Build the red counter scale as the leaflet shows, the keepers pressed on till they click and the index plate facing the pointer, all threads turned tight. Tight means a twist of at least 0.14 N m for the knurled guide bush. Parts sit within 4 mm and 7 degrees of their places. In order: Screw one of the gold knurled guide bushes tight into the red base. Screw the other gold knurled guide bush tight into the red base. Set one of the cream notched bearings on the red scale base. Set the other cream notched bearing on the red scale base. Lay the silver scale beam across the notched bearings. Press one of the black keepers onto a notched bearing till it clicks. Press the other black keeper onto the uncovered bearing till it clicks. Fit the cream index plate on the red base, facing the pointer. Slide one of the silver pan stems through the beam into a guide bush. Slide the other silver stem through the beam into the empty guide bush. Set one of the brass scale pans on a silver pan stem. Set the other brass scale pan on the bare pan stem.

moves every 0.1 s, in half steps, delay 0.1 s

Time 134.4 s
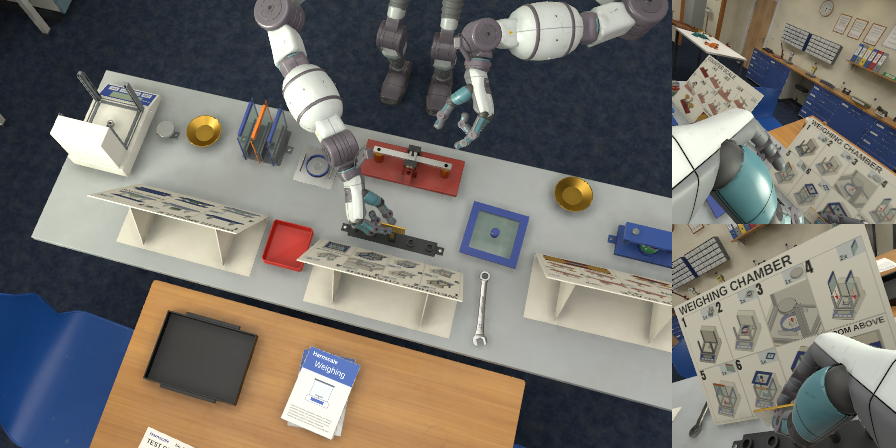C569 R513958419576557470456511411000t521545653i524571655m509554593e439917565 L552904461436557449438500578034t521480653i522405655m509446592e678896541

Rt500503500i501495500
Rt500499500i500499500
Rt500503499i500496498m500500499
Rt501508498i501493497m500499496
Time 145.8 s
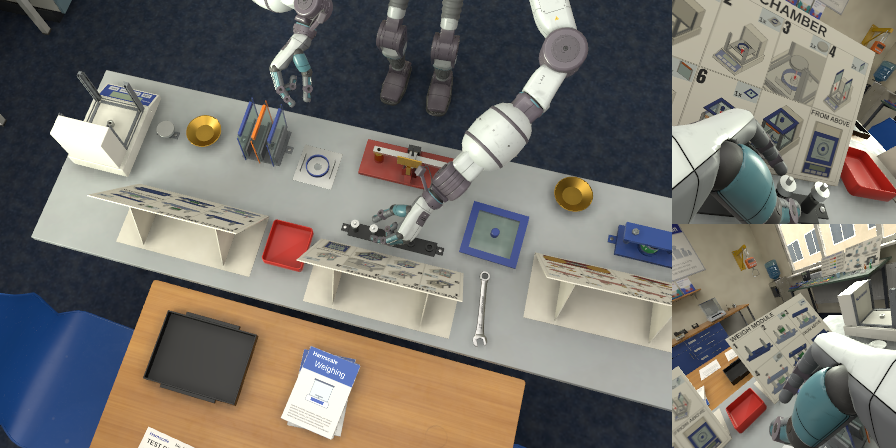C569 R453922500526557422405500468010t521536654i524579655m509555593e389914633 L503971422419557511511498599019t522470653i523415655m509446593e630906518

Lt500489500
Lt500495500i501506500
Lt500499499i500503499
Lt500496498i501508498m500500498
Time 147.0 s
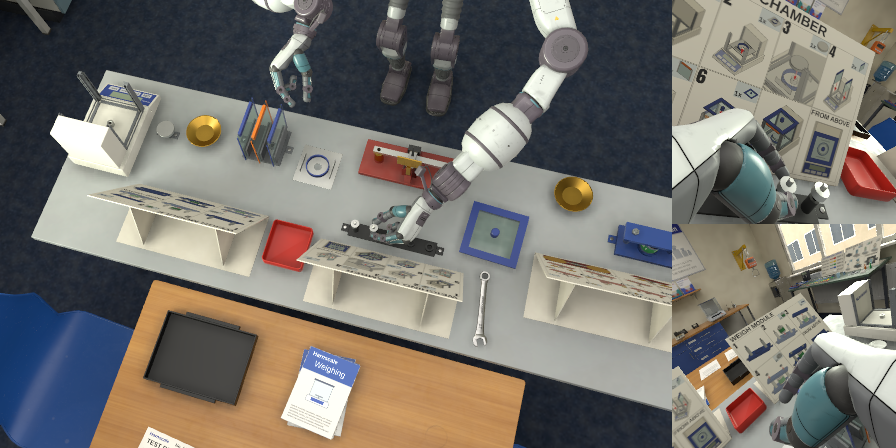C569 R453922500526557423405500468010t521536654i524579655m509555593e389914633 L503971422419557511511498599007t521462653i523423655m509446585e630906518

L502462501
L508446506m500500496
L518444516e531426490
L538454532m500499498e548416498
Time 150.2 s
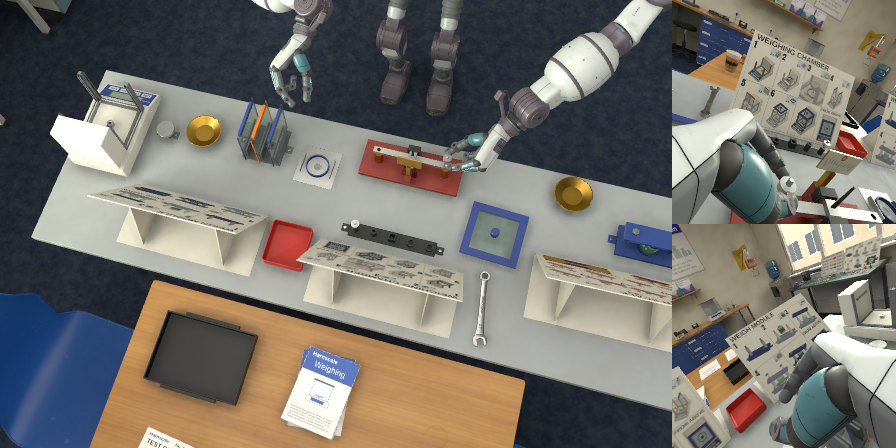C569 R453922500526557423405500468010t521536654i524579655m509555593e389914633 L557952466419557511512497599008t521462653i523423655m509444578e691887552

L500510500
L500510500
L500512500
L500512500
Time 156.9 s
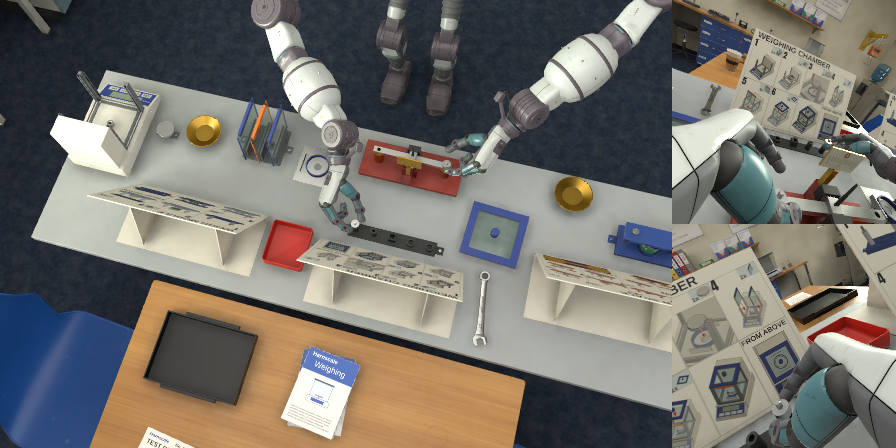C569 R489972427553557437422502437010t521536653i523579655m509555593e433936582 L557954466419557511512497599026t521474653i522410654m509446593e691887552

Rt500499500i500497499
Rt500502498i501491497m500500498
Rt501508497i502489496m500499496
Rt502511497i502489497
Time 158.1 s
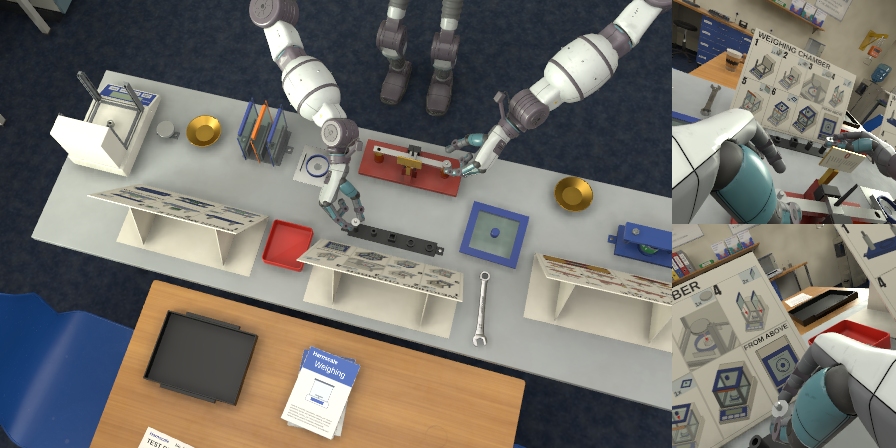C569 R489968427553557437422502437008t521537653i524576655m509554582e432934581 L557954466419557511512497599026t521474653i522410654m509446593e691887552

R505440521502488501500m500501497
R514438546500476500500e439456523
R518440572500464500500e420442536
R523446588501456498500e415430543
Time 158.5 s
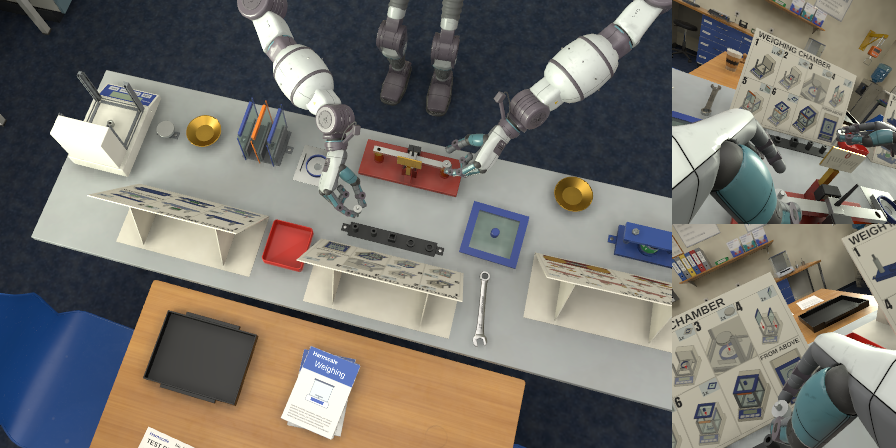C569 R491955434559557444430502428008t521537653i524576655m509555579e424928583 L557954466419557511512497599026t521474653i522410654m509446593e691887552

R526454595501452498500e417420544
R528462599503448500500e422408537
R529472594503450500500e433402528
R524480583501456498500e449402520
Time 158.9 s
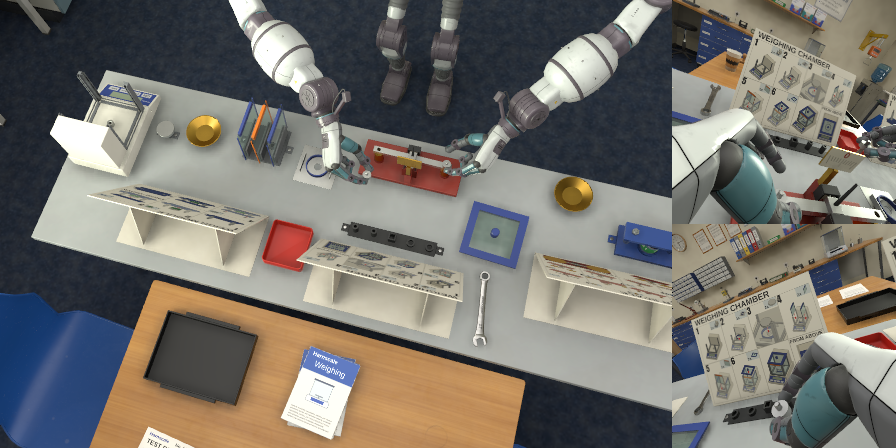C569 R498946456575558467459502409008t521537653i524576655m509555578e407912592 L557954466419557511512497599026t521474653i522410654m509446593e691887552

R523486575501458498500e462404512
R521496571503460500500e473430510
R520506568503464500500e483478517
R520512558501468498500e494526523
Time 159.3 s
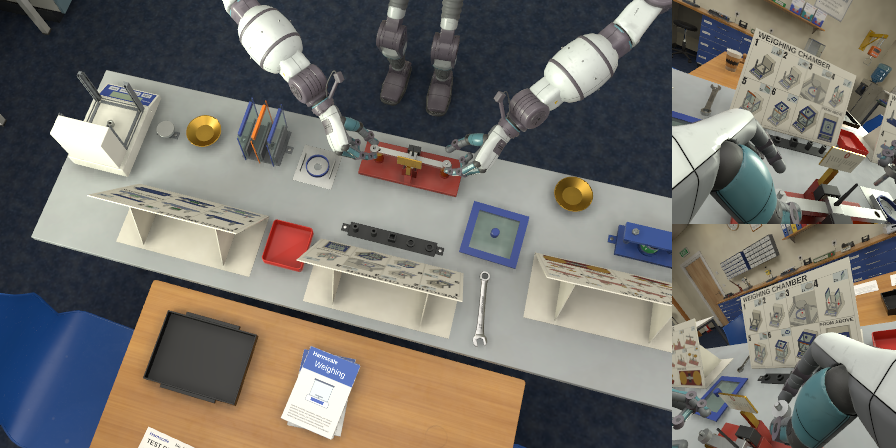C569 R504944473581558490486502401008t521537653i524576655m509555578e398895596 L557954466419557511512497599026t521474653i522410654m509446593e691887552

R513524536501480498500e502546518
R506526516501490498500e505538511
R502516504
hold
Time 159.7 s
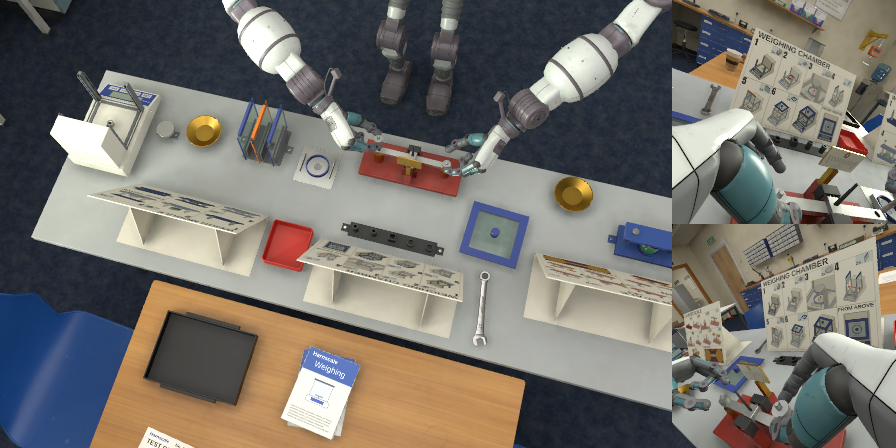C569 R506948480582557500498502400008t521537653i524576655m509555578e398902600 L557954466419557511512497599026t521474653i522410654m509446593e691887552

hold
hold
R500502500
R500508500503500500500
R501512498
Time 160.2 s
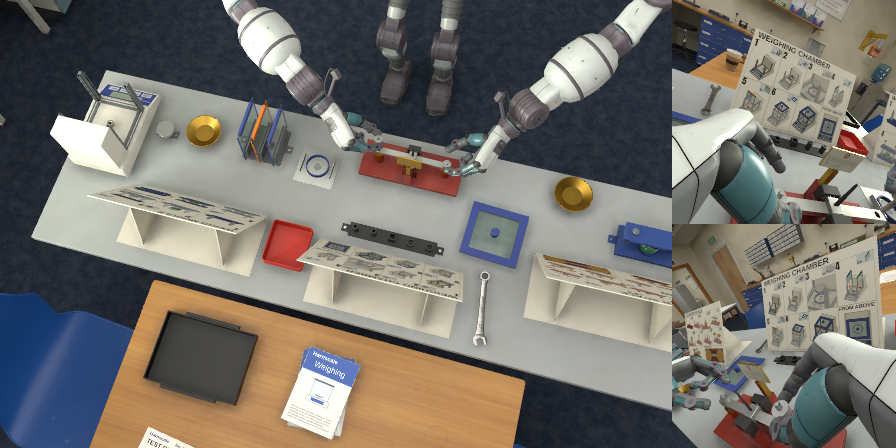C569 R506948480582557500499502400008t521537653i524576655m509555578e398902600 L557954466419557511512497599026t521474653i522410654m509446593e691887552

R501512498
R501510498502500501500
R501510498
R501510498
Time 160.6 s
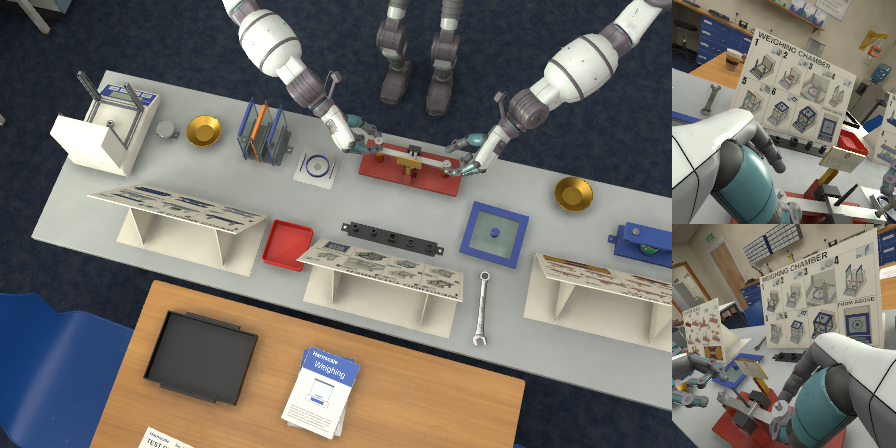C569 R506951480582557501499504400008t521537653i524576655m509555578e399903599 L557954466419557511512497599026t521474653i522410654m509446593e691887552

R500512500
R500510500t503511497
R500510500
R502510501
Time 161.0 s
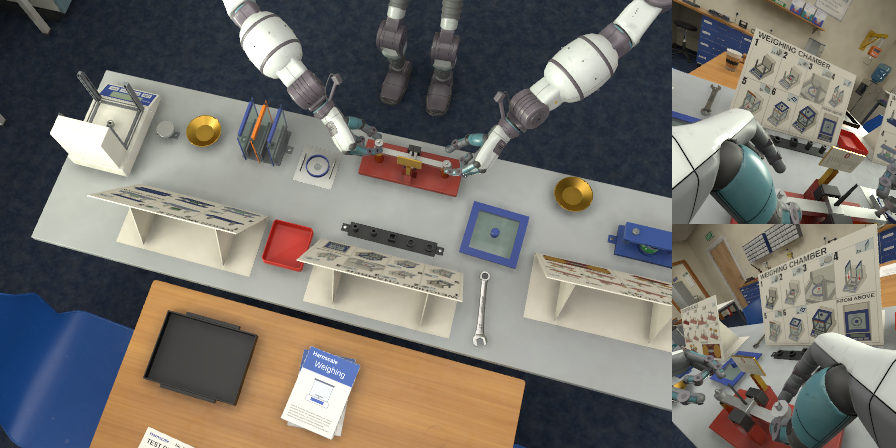C569 R506953479582558501499504400008t522537653i524576655m509555578e399905599 L557954466419557511512497599026t521474653i522410654m509446593e691887552

R502512501
R500512500
R500512500
R499514502
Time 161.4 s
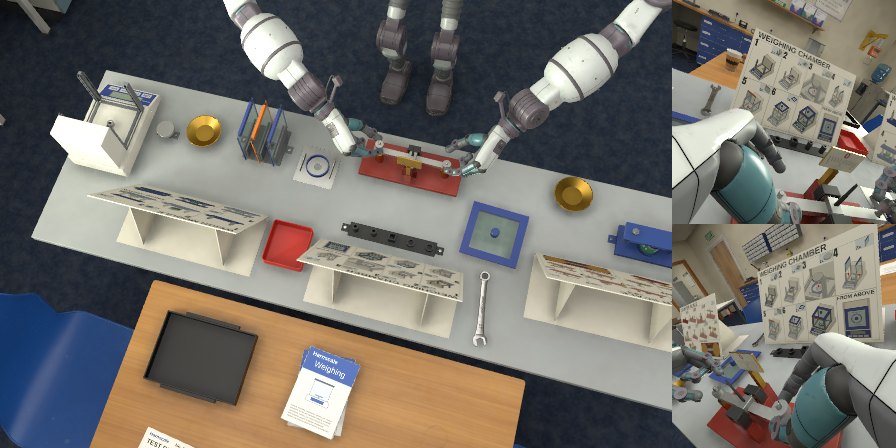C569 R506956479582557501499504400008t523538653i524576655m509555578e400906599 L557954466419557511512497599026t521474653i522410654m509446593e691887552

R499512502
R500510500
R500510500
R500512500
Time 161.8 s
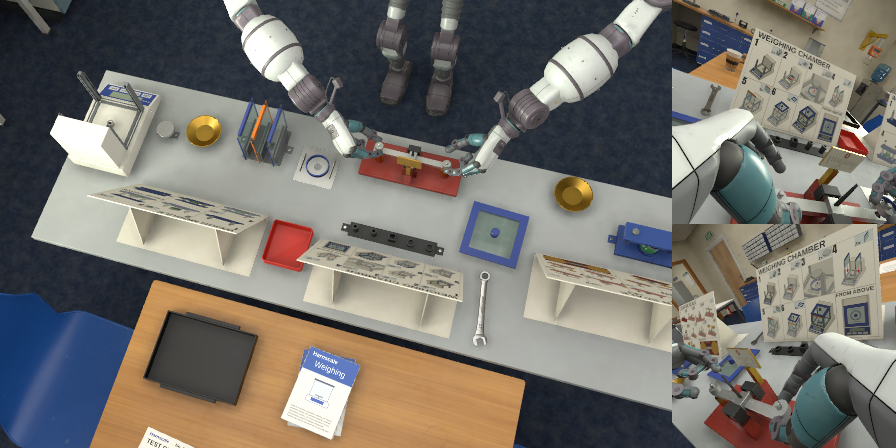C569 R506958479582558501499504400008t522538653i524576655m509555578e400908599 L557954466419557511512497599026t521474653i522410654m509446593e691887552

R500512500
R500512500
R499510502
R500508500
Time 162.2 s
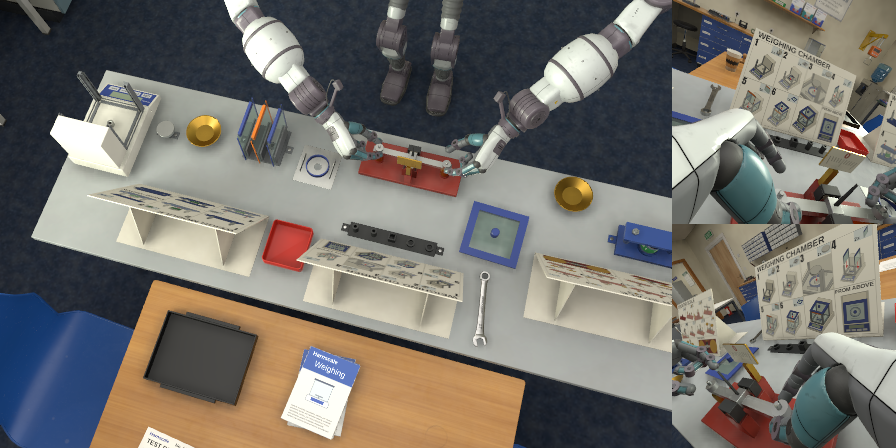C569 R506961479582558501499504400008t522538653i524576655m509555578e401909599 L557954466419557511512497599026t521474653i522410654m509446593e691887552

R500506500
hold
R500500500
hold
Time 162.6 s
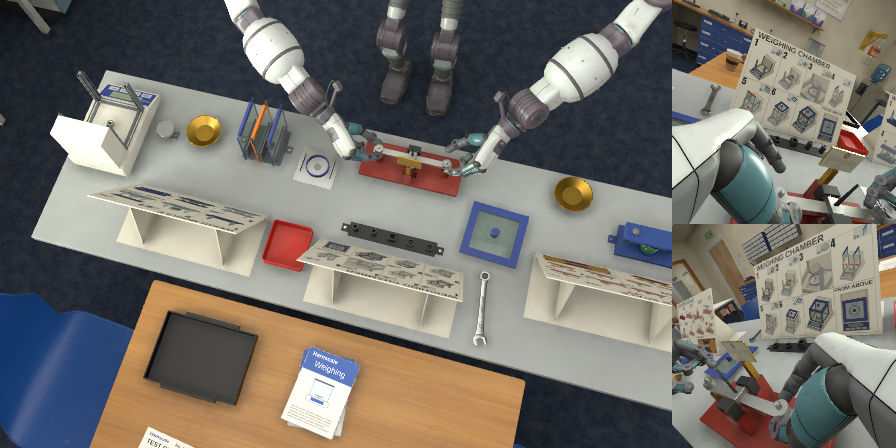C569 R506962479582558501499504400008t523538653i524576655m509555578e401910599 L557954466419557511512497599026t521474653i522410654m509446593e691887552

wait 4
R502502501t500506499i500494499
Rt500501500i500499500
Rt500499500i500501500
R500498500
R500484500t500499500
R500468500t500499500i500501500
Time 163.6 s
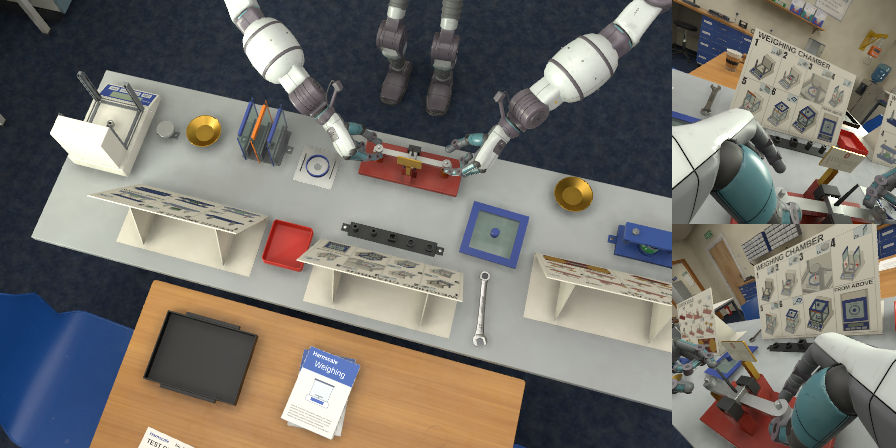C569 R506962479582558501499504400010t522536653i524578655m509555578e401910599 L557954466419557511512497599026t521474653i522410654m509446593e691887552

R500462500t501496500i500504500
R500466500t500491500i499509499m500499506
R500480500t499491500i498510499m500500507
Ri498507500m500500507
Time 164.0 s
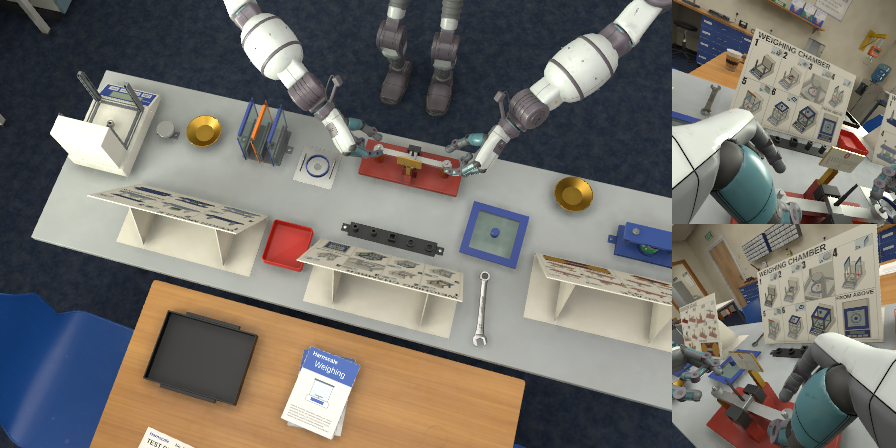C569 R506955480582558501499504400016t523532653i524582655m509555580e400907599 L557954466419557511512497599026t521474653i522410654m509446593e691887552

Rm500500508
hold
Rm500500503 L503500500t500503500i499497500
Rm499500503 L514500498500500497500t500506500i499494500
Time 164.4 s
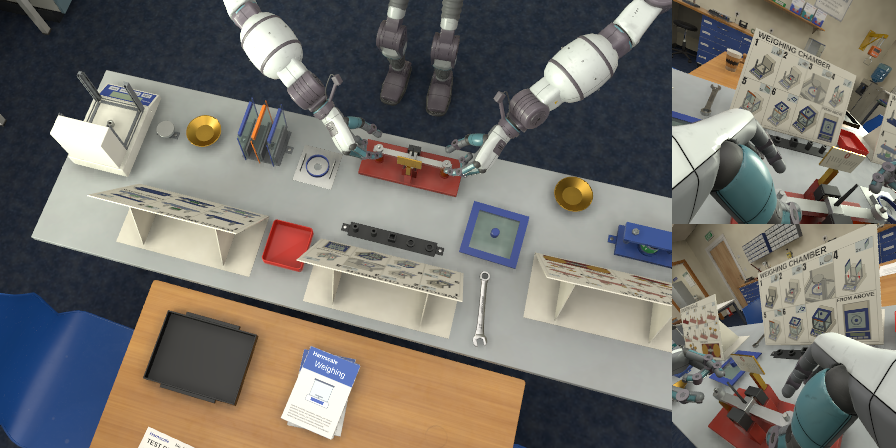C569 R506954479582558501499504400025t522526653i522590655m509554590e400906599 L557954466419557511512497599026t521474653i522410654m509446593e691887552

L526502494499500494500t500510500i499491500
L543502491498502489500t500511500i500489500
Rm500500501 L557504489499502484500t500512500i500489500
L574504486497502480500t500511500i500489500
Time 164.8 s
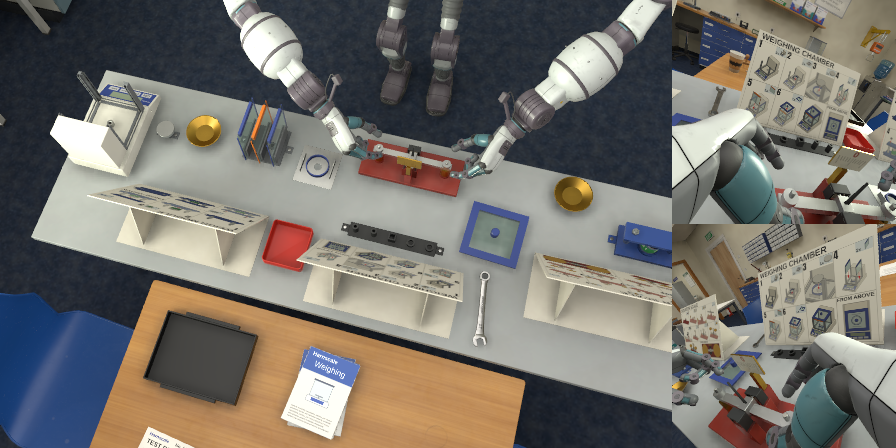C569 R506954479582558501499504400025t522526653i522590655m508554593e400906599 L562955465422561511512497599040t521483653i521401654m509446593e692883553

L585508484496502478500t500511500i500489500e523470526
L589506482496504478500t500511500i500489500e520474524
L590506481496504478500t500512500i500489500
L590508481496502478500t500509500i500492500
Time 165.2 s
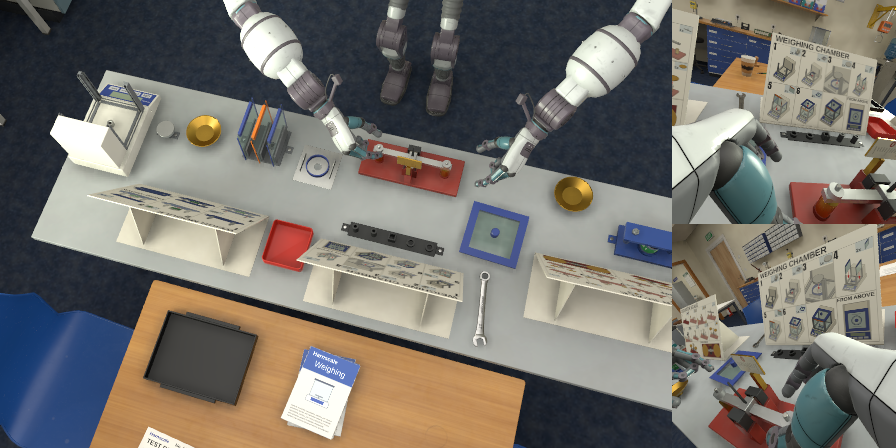C569 R506954480582558501499504400025t522526653i522590655m508554593e400906599 L581956461432573510513499599061t521497653i521386654m509446593e697877558

L592508482496502478500
L589508482496504478500t500502500
L590508481497502476500
L589508482496502475500
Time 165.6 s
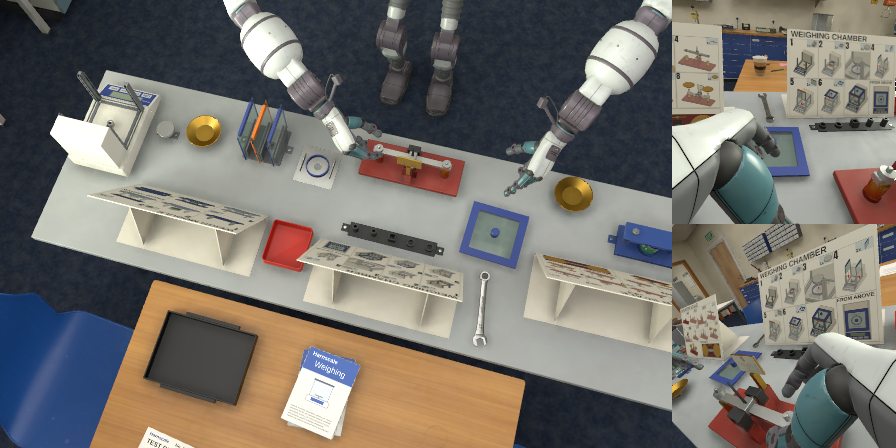C569 R506954480582558501499504400025t522526653i522590655m508554593e400906599 L601959457445583509515499599074t521506653i521378654m509446593e701876564

L590506481495502477500
L589508482496502478500e508492513
L590510483496502478500e508490513
L589508482495502477500
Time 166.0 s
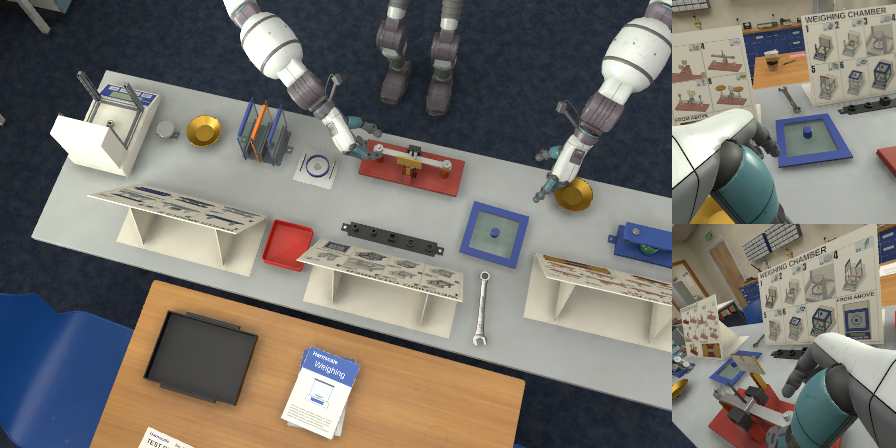C569 R506954480582558501499504400025t522526653i522590655m508554593e400906599 L621961452460592507516500599074t521506653i521378654m509446593e703875568

L584510482495502477500
L573510483496502482500
L560514489496502485500
L535518493
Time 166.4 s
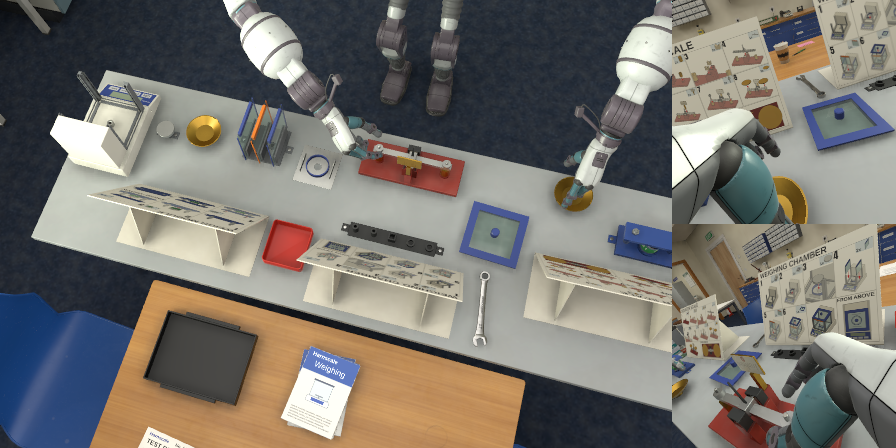C569 R506954480582558501499504400025t522526653i522590655m508554593e400906599 L640963448475597504518501598074t521506653i521378654m509446593e705874571

L512522497
L503516500500500497500
hold
hold
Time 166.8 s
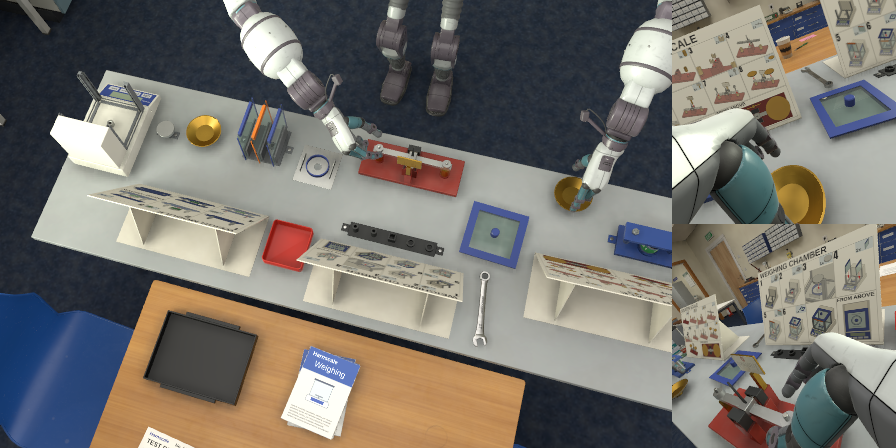C569 R506954479582558501499504400025t522526653i522590655m508554593e400906599 L645967447479598503519501598074t521506653i521378654m509446593e705875570

hold
hold
Li501499500m499500501
Lt500502500i503497500m499499514
Lt500504500i505495500m498486539
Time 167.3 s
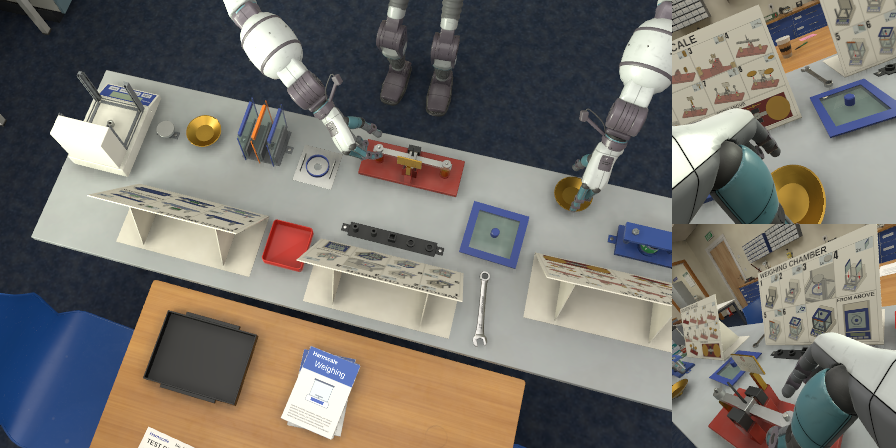C569 R506954479582558501499504400025t522526653i522590655m508554593e400906599 L645967447480598503519501598075t521507653i522377654m508446594e705875570

Lt500506499i507494499m497451555
Lt500505499m498435545
Lm499447520
Lm500472503
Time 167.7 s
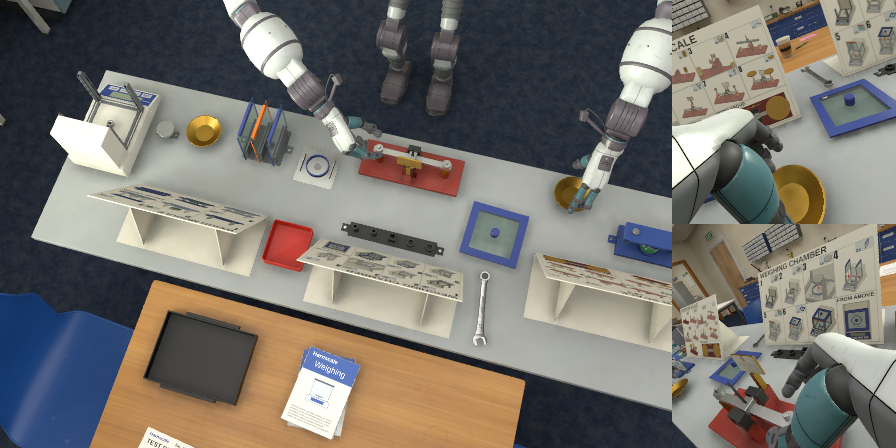C569 R506954479582558501499504400025t522526653i522590655m508554593e400906599 L645967447480598503519501598111t521513652i529371654m505392654e705875570

Li501499500m500484500
hold
hold
hold
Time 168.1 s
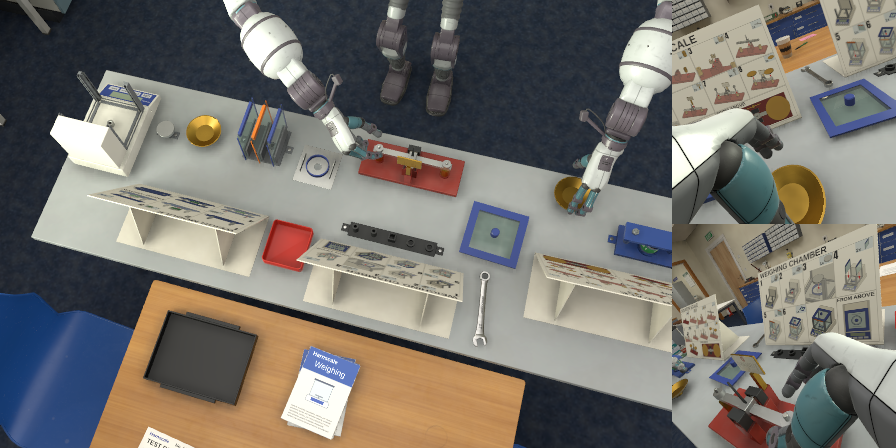C569 R506954479582558501499504400025t522526653i522590655m508554593e400906599 L645967447480598503519501598119t521514652i530370653m505370655e705875570

L498514499
L498528496
L498536496
L500536497
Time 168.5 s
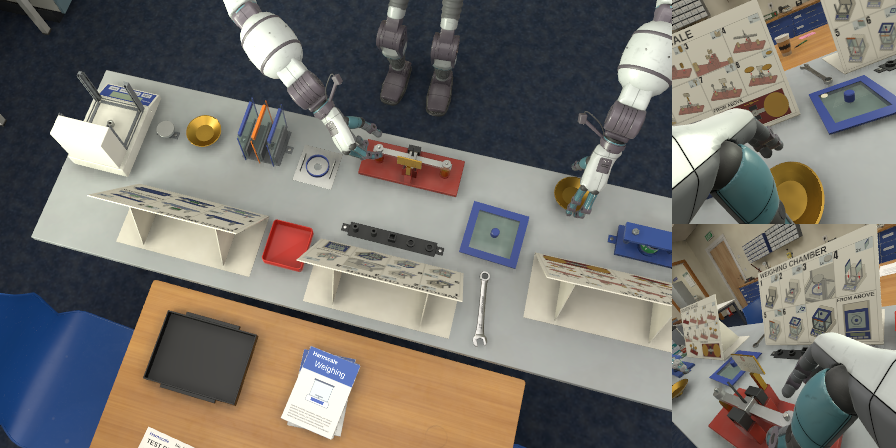C569 R506954480582558501499504400025t522526653i522590655m508554593e400906599 L644971447480598503519501598119t521514652i530370653m505369655e704875569

L500534500
L500528500e494500491
L500516500
L500504500
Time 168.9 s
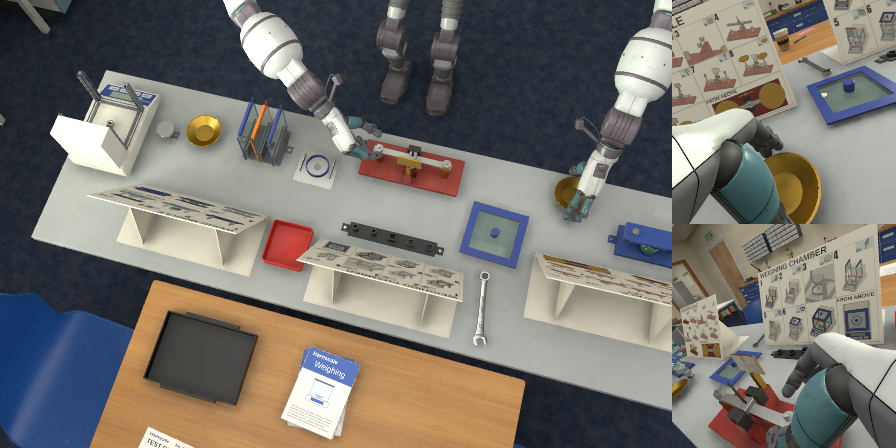C569 R506954479582558501499504400025t522526653i522590655m508554593e400906599 L644978447480598503519501598119t521514652i530370653m505369655e702877567

hold
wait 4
Lt500493501i500506501m500503499
Lt500489501i500509501m500507499
Lt500487501i500511501m500510500
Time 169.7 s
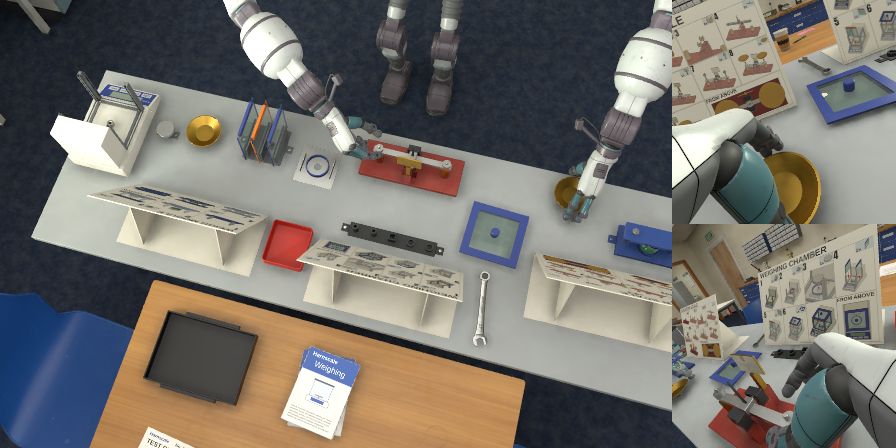C569 R506954479582558501499504400025t522526653i522590655m508554593e400906599 L644978447480598503519501598119t521512652i530372654m505370655e702877566

Li500510500m500510500
Lt500502500i499500500m500511500
Lt500495501i500502501m500499500
Lt501485502i500506502m500499501
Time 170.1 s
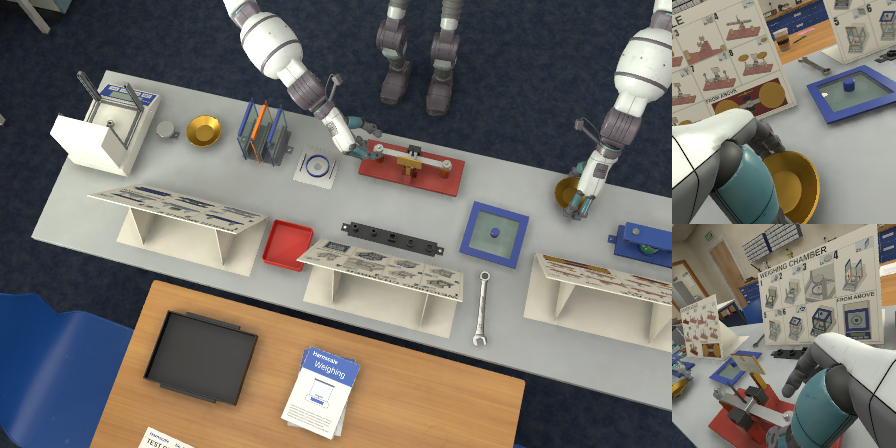C569 R506954479582558501499504400025t522526653i522590655m508554593e400906599 L644978447480598503519501598103t521504653i530381654m506382654e702877566

Lt501477502i500512502m500500501
Lt501478501i499514501m500505500
Lt501481501i499515502
hold
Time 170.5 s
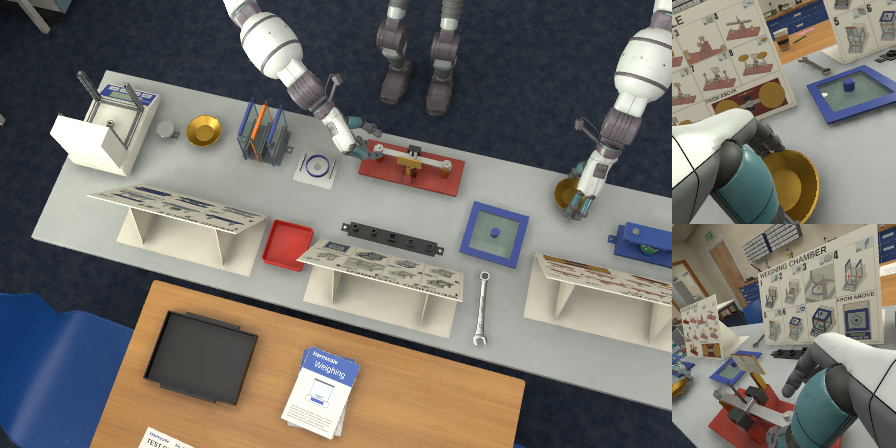C569 R506954479582558501499504400025t522526653i522590655m508554593e400906599 L644978447480598503519501598100t521500654i530379655m505380655e702877566

Li499515502m501505500
hold
L500490500
L500474500
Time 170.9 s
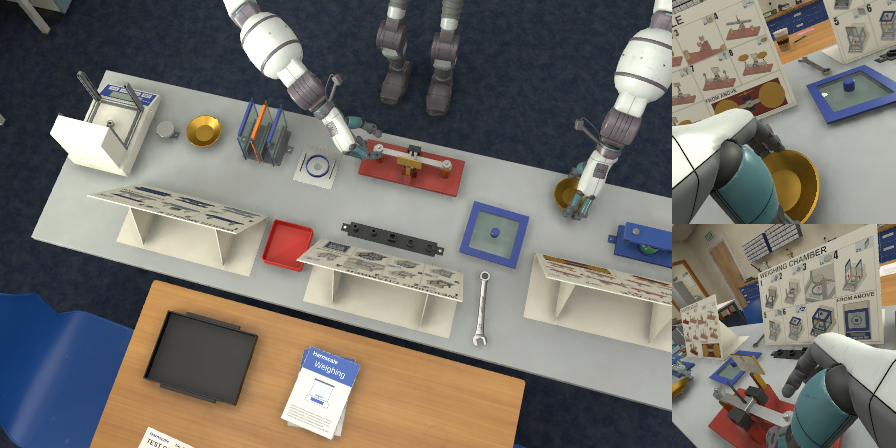C569 R506954479582558501499504400025t522526653i522590655m508554593e400906599 L644978447480598503519501598099t521500654i530379655m505381654e702877566

L489460502500502500500
L465454507500504500500
L437454512500508500500
L410458519502512501500
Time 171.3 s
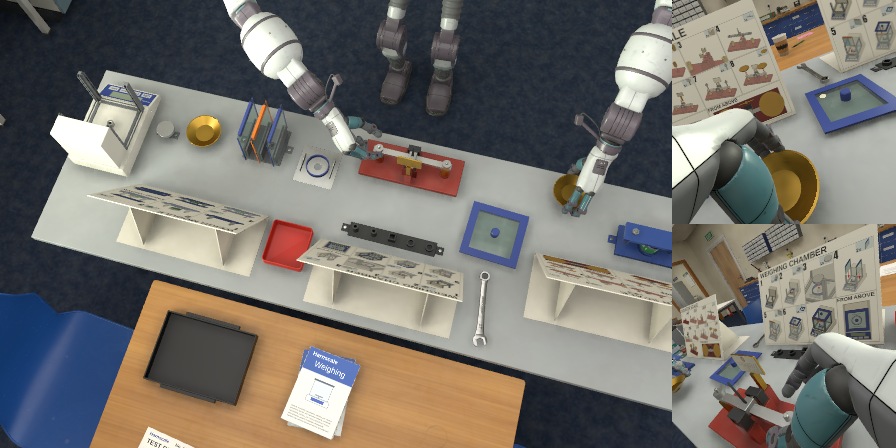C569 R506954479582558501499504400025t522526653i522590655m508554593e400906599 L641971448480598503520501598099t521500654i530379655m506381654e703875568

L393466522502516501500e490488480
L386468522500516500500
L386466522500516500500
L388466523500516500500
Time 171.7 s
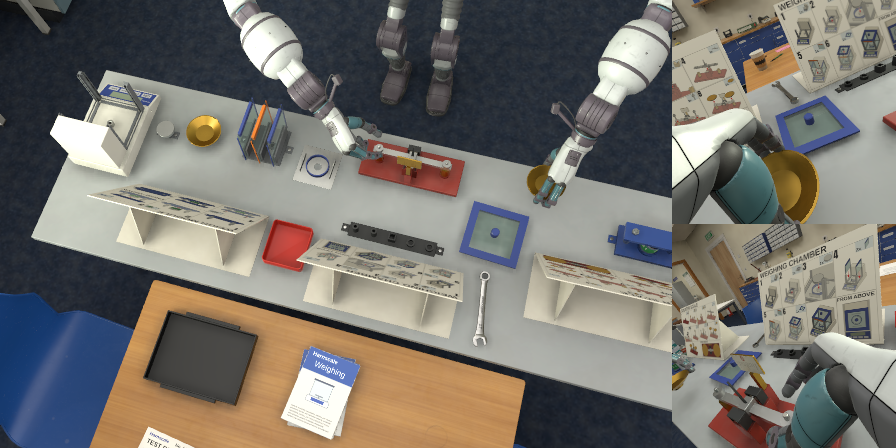C569 R506954480582558501499504400025t522526653i522590655m508554593e400907599 L619963452480598505530501595099t521500654i530379655m506381654e701874564

L388468523502516501500
L388466523502516501500e468490455
L388468523500516500500e465486453
L386466522500514500500
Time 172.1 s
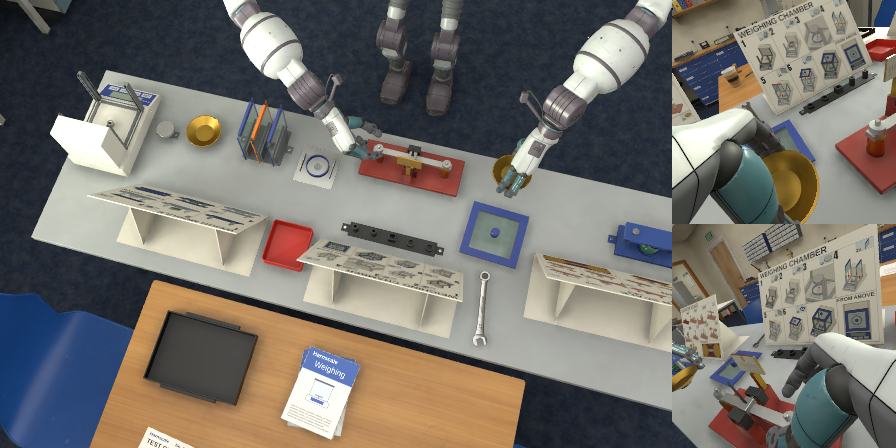C569 R506954479582558501499504400025t522526653i522590655m508554593e400907599 L595956458481598508541501591099t521500654i530379655m506381654e696873556

L388466523502514501500
L388466523500516503500
L392470524499516502500e452488451
L402472521500514500500e452484454
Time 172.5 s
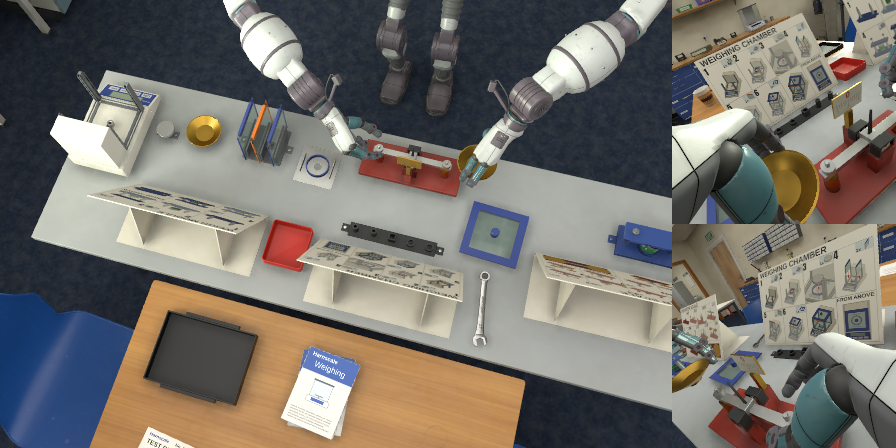C569 R506954479582558501499504400025t522526653i522590655m508554593e399907599 L570948463482598510551501586099t521500654i530379655m506381654e687871545

L422482516500510500500e461492462
Re498500499 L456508510500506500500e475504477
L483518503
hold
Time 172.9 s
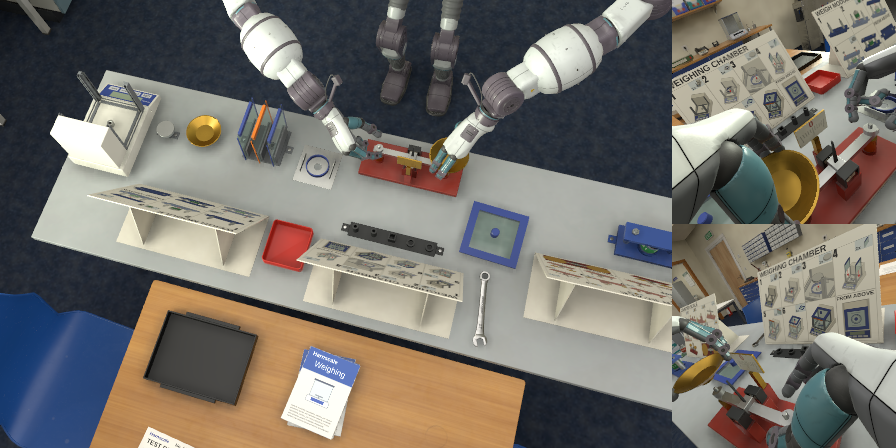C569 R506955480582557502499505400025t522526653i522590655m508554593e399907599 L554946467483598512558500581099t521500654i530379655m506381654e678870537

hold
hold
hold
L499500502
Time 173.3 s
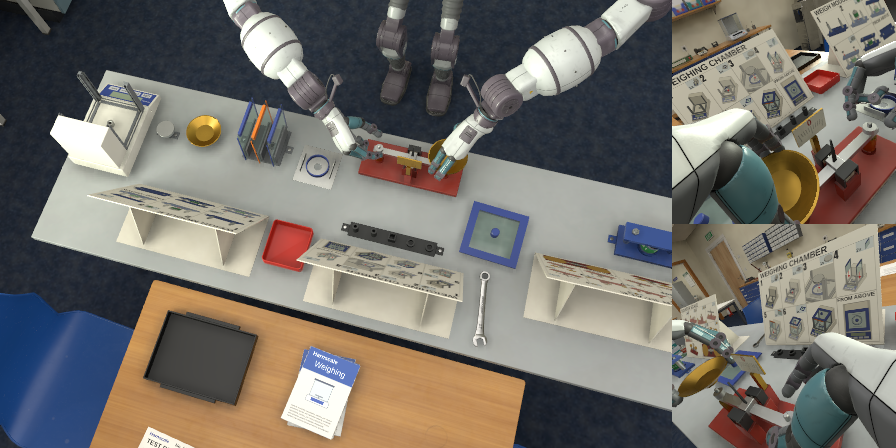C569 R506954479582558501499504400025t522526653i522590655m508554593e400906599 L554947467483598511558501581099t521500654i530379655m506381654e678870537

hold
L502504501
L502508501
L500510503
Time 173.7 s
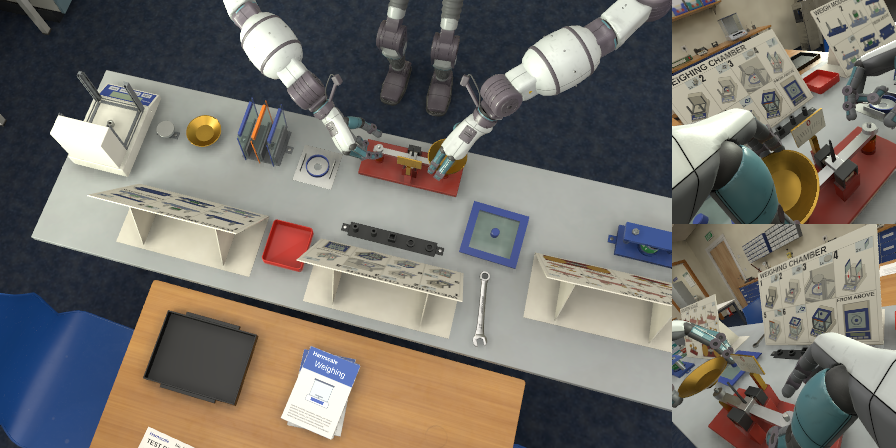C569 R506954479582558501499504400025t522526653i522590655m508554593e400906599 L553948467483598511558501581099t521500654i530379655m506381654e678870537

L500510503
L503510502
L503508502
L502508501
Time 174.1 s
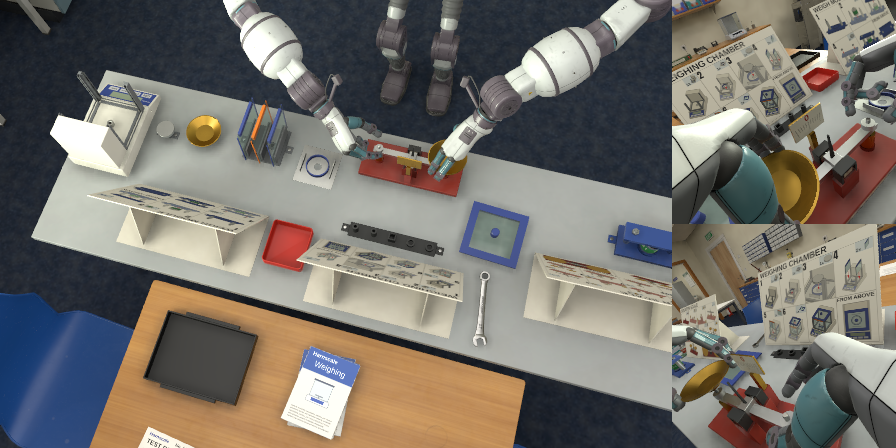C569 R506954479582558501499504400025t522526653i522590655m508554593e400906599 L554950467483598511558501581099t521500654i530379655m506381654e678871537

L500510500
L500512500
L500510500
L500510500
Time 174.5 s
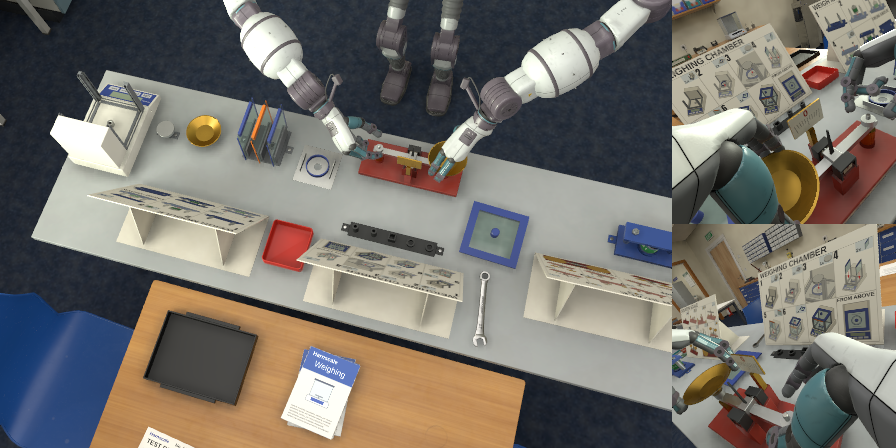C569 R506954479582558501499504400025t522526653i522590655m508554593e400906599 L554952468483598511558501581099t521500654i530379655m506381654e678872537

L500510500
L500506500
L500502500
hold
